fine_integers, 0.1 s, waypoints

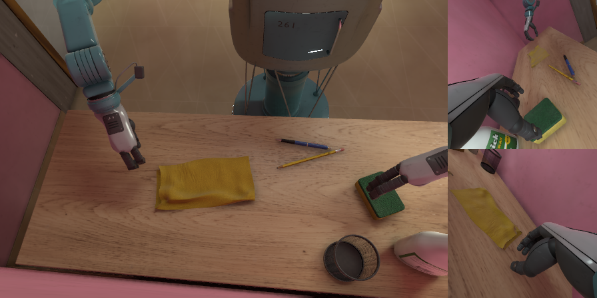R 520 -384 68, 0 0 -100, 94 34 0, 26, tips 15 26 125, 21 68 125, 4 68 125. L 574 177 93, 5 -14 -99, -37 92 -15, 83, tips 15 2 124, 21 -95 126, 4 -96 126. Camera 794 -104 717, -41 -11 -91, -9 99 -8
52022,-38398,6844,17984,25754,85,2617,1506,2645,12453,2073,6752,12515,417,6773,12525,57426,17658,9294,-5946,30501,-2346,8285,1493,215,12445,2108,-9545,12555,407,-9595,12554

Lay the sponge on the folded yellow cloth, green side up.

51983,-38393,6803,18162,25663,-41,2642,1515,2619,12456,2070,6759,12513,420,6780,12522,57361,17650,5688,-5953,30497,-2325,8288,1502,204,12448,2102,-9617,12543,410,-9617,12554
